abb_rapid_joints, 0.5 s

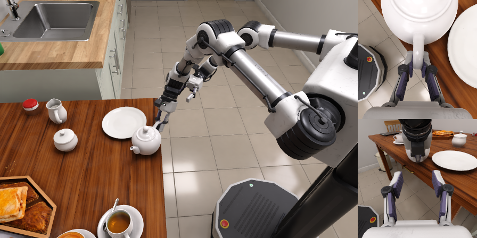R joints 87 -7 57 87 -86 30, 599 35 844, -13 99 -8, 99 13 0, 55. L joints 107 -18 79 144 49 144, 577 224 800, -8 57 -82, 99 13 0, 13. Torso joints 657. Camera 77 753 1610, 41 -56 -72, -77 -63 4
T_ROB_R: MoveAbsJ [87.2,-6.9,57.3,87.3,-86.0,29.9], vmax, fine, tool0;
T_ROB_R: g_MoveTo 55.5;
T_ROB_L: MoveAbsJ [107.2,-18.5,79.3,144.2,48.6,143.9], vmax, fine, tool0;
T_ROB_L: g_MoveTo 12.7;
Set_torso [656.7];

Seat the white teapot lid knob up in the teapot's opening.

T_ROB_L: MoveAbsJ [108.8,-12.1,83.4,137.3,45.7,144.7], vmax, fine, tool0;
T_ROB_L: g_MoveTo 0.9;
